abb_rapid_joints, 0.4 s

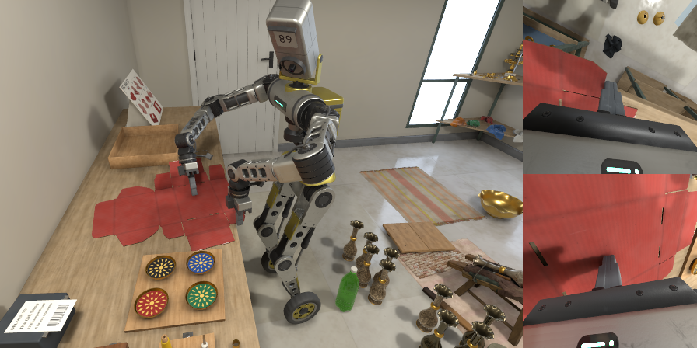R joints 68 22 -85 81 -92 60 -131, 467 20 16, -3 48 -88, -8 87 48, 0. L joints 97 59 -125 122 -103 64 -110, 342 243 17, 0 0 -100, -8 100 0, 0. Torso joints 444. Base. Camera 556 1011 706, -30 -80 -53, -94 33 3
T_ROB_R: MoveAbsJ [67.6,21.9,-85.4,80.7,-91.6,60.0,-131.5], vmax, fine, tool0;
T_ROB_R: g_MoveTo 0.0;
T_ROB_L: MoveAbsJ [96.6,58.9,-124.6,122.2,-103.4,63.8,-110.2], vmax, fine, tool0;
T_ROB_L: g_MoveTo 0.0;
Set_torso [443.6];
Set_base [0.0,0.0,0.0];

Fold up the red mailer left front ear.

T_ROB_R: MoveAbsJ [67.1,21.3,-86.0,79.8,-92.1,59.8,-131.6], vmax, fine, tool0;
T_ROB_R: g_MoveTo 0.1;
T_ROB_L: MoveAbsJ [96.3,58.9,-124.6,121.3,-103.3,63.4,-111.6], vmax, fine, tool0;
